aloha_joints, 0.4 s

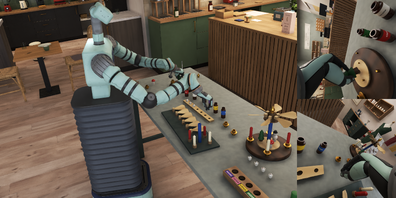R joints 46 31 -31 77 45 -101 95, 606 -264 118, 0 0 -100, 83 -56 0, 0, tips 12 36 104, 18 44 105, 3 41 105. L joints 41 35 -43 93 38 -113 79, 542 264 111, -1 51 -86, -99 -13 -6, 7, tips 13 -26 104, 13 -53 105, 6 -38 53. Torso joints 317. Base. Camera 203 -1643 928, 4 89 -45, 99 -9 -10
[0.709, 0.612, -0.748, 1.630, 0.671, -1.973, 1.376, 0.09, 0.013, -0.026, 0.104, 0.013, -0.053, 0.105, 0.006, -0.038, 0.053, 0.799, 0.547, -0.533, 1.342, 0.784, -1.756, 1.661, 0.00, 0.012, 0.036, 0.104, 0.018, 0.044, 0.105, 0.003, 0.041, 0.105, 0.317, 0.000, 0.000, 0.000]

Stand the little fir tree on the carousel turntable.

[0.847, 0.556, -0.934, 1.350, 0.571, -1.851, 1.189, 0.00, 0.014, -0.038, 0.101, 0.015, -0.043, 0.102, 0.006, -0.038, 0.053, 0.799, 0.548, -0.532, 1.344, 0.785, -1.757, 1.661, 0.00, 0.013, 0.040, 0.103, 0.018, 0.042, 0.104, 0.003, 0.040, 0.104, 0.317, 0.000, 0.000, 0.000]
